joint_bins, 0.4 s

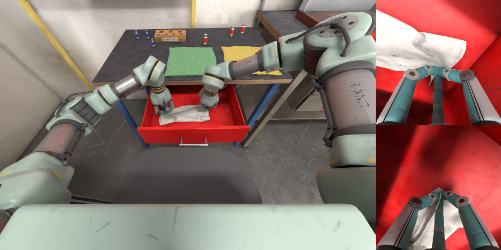R joints 104 18 -127 98 -119 62 62, 571 -106 681, 32 0 -95, -94 -11 -32, 0, tips 0 -5 148, 7 7 149, -6 6 148. L joints 67 25 -67 92 -157 125 162, 536 108 682, 5 0 -100, -83 56 -4, 1, tips 0 8 144, 8 -2 143, -8 -6 145. Torso joints 162. Base. Head 0 55. Camera 98 -17 1189, 57 1 -82, 0 -100 -1

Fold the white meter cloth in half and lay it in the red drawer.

128 128 128 128 127 128 129 0 128 116 133 140 135 135 116 135 136 128 128 128 128 128 128 128 0 128 137 132 137 123 133 119 123 134 128 128 128 128 128 128
